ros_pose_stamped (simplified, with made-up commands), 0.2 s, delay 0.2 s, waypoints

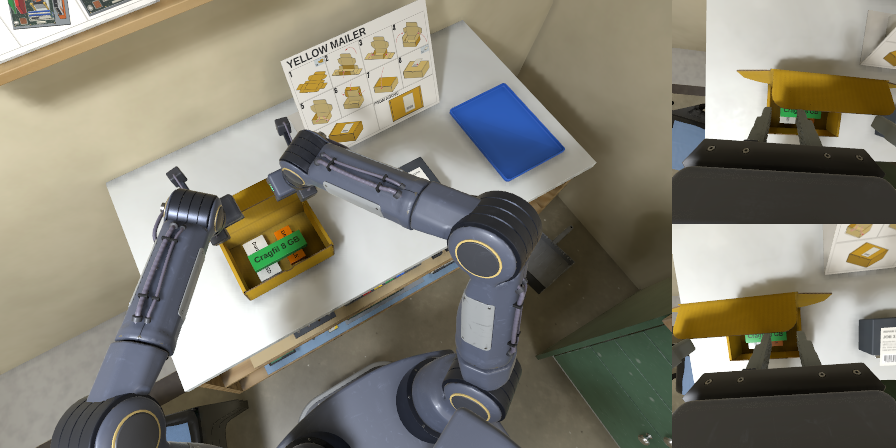R 562 -92 272, 34 5 -94, 1 -100 -5, 36. L 563 79 273, 35 -5 -94, 0 -100 6, 36. Base. Camera 125 23 1078, 36 -17 -92, -49 -87 -3
right_pose: {position: {x: 0.5623, y: -0.0916, z: 0.2721}, orientation: {x: -0.984, y: 0.001, z: -0.175, w: 0.027}}
right_gripper: {position: 0.0363}
left_pose: {position: {x: 0.5626, y: 0.0792, z: 0.2730}, orientation: {x: 0.984, y: 0.004, z: 0.175, w: 0.028}}
left_gripper: {position: 0.0360}
base: {forward: 0.0000, left: 0.0000, turn_left: 0.000}

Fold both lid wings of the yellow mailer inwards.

right_pose: {position: {x: 0.5757, y: -0.1602, z: 0.2734}, orientation: {x: -0.971, y: -0.106, z: -0.203, w: 0.063}}
left_pose: {position: {x: 0.5762, y: 0.1478, z: 0.2741}, orientation: {x: 0.970, y: -0.106, z: 0.207, w: 0.064}}
base: {forward: -0.0002, left: 0.0007, turn_left: 0.000}
